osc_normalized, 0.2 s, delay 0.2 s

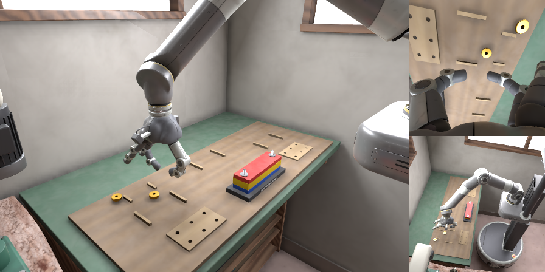R 583 320 102, -1 -1 -100, 98 20 -1, 40, tips 0 -32 158, 30 124 157, 0 31 160, -30 125 157. Base. Camera -1 708 516, 67 -62 -40, -68 -73 0

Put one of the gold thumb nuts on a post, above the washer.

[0.022, 0.022, -0.094, 0.000, 0.000, 0.000, 0.48, 0.000, 0.000, 0.000, 0.000, 0.000, 0.000, 0.000, 0.000, 0.000, 0.000, 0.000, 0.000, 0.000, 0.000, 0.000]
